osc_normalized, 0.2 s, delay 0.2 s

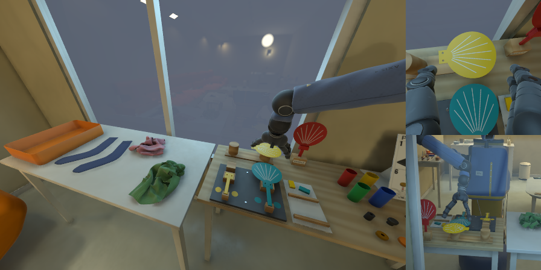R 846 -113 130, 54 -8 -84, -16 -99 0, 152, tips 0 -92 177, 15 90 178, -15 91 178. Camera 141 27 579, 81 30 -50, 34 -94 0

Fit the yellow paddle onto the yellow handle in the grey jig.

[0.088, 0.001, 0.023, -0.002, 0.001, -0.220, -1.00, 0.000, 0.000, 0.000, 0.000, 0.000, 0.000, 0.000, 0.000, 0.000]
